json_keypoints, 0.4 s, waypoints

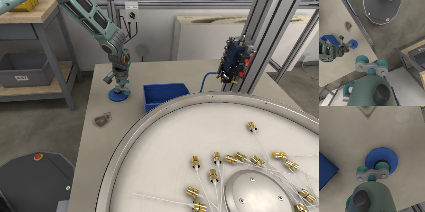R 572 -240 35, -1 2 -100, -40 91 3, 0. L 458 -36 445, 0 0 -100, 0 100 0, 40. Camera 136 -751 594, 59 40 -70, 60 -80 4
{"right": {"points": [573.3, -243.0, 155.0, 576.0, -249.2, 34.8, 567.9, -230.9, 35.3]}, "left": {"points": [457.9, -35.6, 565.3, 457.8, -5.6, 445.3, 457.9, -65.6, 445.3]}}

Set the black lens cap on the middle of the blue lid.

{"right": {"points": [571.5, -239.7, 139.3, 577.2, -249.1, 19.4, 569.1, -230.9, 19.3]}, "left": {"points": [457.8, -35.8, 565.3, 457.7, -5.8, 445.3, 457.8, -65.8, 445.3]}}
